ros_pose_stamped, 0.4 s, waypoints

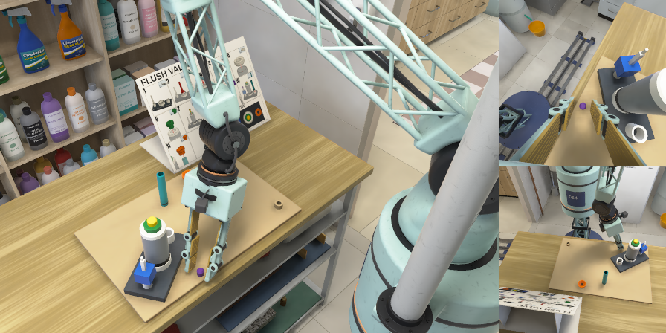R 413 306 42, -12 33 -94, 94 35 0, 42. Camera -122 676 946, 53 -52 -67, -68 -74 3
pose: {position: {x: 0.4127, y: 0.3065, z: 0.0420}, orientation: {x: -0.563, y: -0.807, z: -0.101, w: 0.146}}
gripper: {position: 0.0424}

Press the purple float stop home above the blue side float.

pose: {position: {x: 0.4127, y: 0.3065, z: 0.0420}, orientation: {x: -0.563, y: -0.807, z: -0.101, w: 0.144}}
gripper: {position: 0.0023}
